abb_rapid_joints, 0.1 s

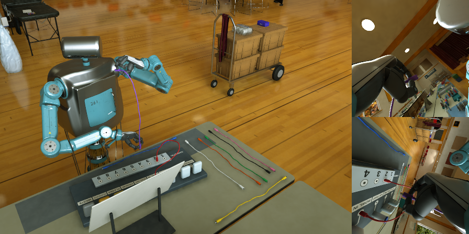R joints 42 34 -69 116 19 -35 -39, 454 8 184, 83 20 -52, -23 97 1, 1, tips 18 34 106, 19 55 108, 6 45 62. L joints 70 25 -32 112 123 -46 -25, 341 -20 620, -16 -88 -44, 8 43 -90, 1, tips 18 -35 106, 19 -56 107, 6 -45 63. Torso joints 389. Base. Camera 1496 -912 1244, -55 64 -53, 76 65 0
T_ROB_R: MoveAbsJ [41.7,34.2,-69.2,116.4,19.4,-34.8,-39.1], vmax, fine, tool0;
T_ROB_R: g_MoveTo 1.0;
T_ROB_R: Set_thumb [18.4,34.0,106.3];
T_ROB_R: Set_index [18.9,55.3,108.1];
T_ROB_R: Set_middle [6.3,44.8,62.4];
T_ROB_L: MoveAbsJ [70.2,25.2,-31.6,111.8,123.4,-46.4,-24.8], vmax, fine, tool0;
T_ROB_L: g_MoveTo 1.1;
T_ROB_L: Set_thumb [17.9,-34.8,106.1];
T_ROB_L: Set_index [18.6,-56.3,107.3];
T_ROB_L: Set_middle [6.5,-45.5,62.5];
Set_torso [388.6];
Set_base [0.0,0.0,0.0];

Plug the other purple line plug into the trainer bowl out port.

T_ROB_R: MoveAbsJ [39.0,43.2,-68.3,119.6,20.6,-30.1,-38.8], vmax, fine, tool0;
T_ROB_R: g_MoveTo 0.0;
T_ROB_R: Set_thumb [19.5,48.0,99.1];
T_ROB_R: Set_index [21.6,41.1,98.8];
T_ROB_R: Set_middle [6.3,44.8,62.3];
T_ROB_L: MoveAbsJ [71.4,20.1,-38.2,112.2,116.0,-40.4,-22.6], vmax, fine, tool0;
T_ROB_L: g_MoveTo 0.0;
T_ROB_L: Set_thumb [19.5,-48.2,99.2];
T_ROB_L: Set_index [21.5,-43.9,99.4];
T_ROB_L: Set_middle [6.5,-45.6,62.6];
